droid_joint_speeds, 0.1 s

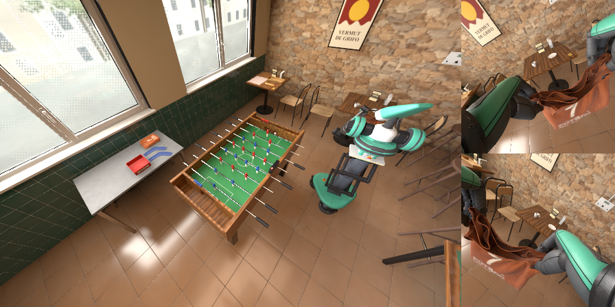R joints 32 6 -18 126 10 -100 25, 496 -79 310, 21 20 -96, 97 6 22, 3, tips 16 32 127, 22 49 125, 5 50 127, -13 47 121, -28 49 109. L joints 35 13 -21 126 17 -99 31, 491 78 312, 20 -21 -96, -97 8 -22, 0, tips 14 -42 124, 23 -56 127, 4 -43 123, -13 -47 122, -27 -49 109. Torso joints 304. Base. Camera -1556 605 1436, 56 37 -74, 50 -86 -6

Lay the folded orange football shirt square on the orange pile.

[0.01, -0.01, -0.01, -0.04, -0.01, 0.02, 0.00, 1.00, 0.000, 0.000, 0.000, 0.000, 0.000, 0.000, 0.000, 0.000, 0.000, 0.000, 0.000, 0.000, 0.000, 0.000, 0.000, 0.00, 0.00, 0.01, -0.03, 0.01, 0.02, -0.01, 1.00, 0.000, 0.000, 0.000, 0.000, 0.000, 0.000, 0.000, 0.000, 0.000, 0.000, 0.000, 0.000, 0.000, 0.000, 0.000, 0.000, 0.164, 0.003, 0.19]
